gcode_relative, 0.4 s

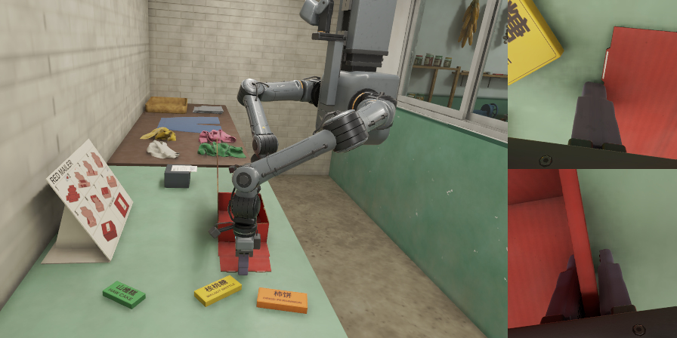R 447 14 24, 36 -15 -92, -17 -98 9, 17. L 525 428 12, -2 2 -100, -23 -97 -2, 0. Base. Camera 777 1308 643, -27 -91 -32, -96 26 7

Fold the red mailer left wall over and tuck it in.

T1 G91 G1 X0.0 Y0.0 Z0.0 A0.0 B0.0 C0.0 S12.9
T2 G91 G1 X-2.4 Y1.3 Z4.8 A-2.4 B-9.5 C0.4 S0.0
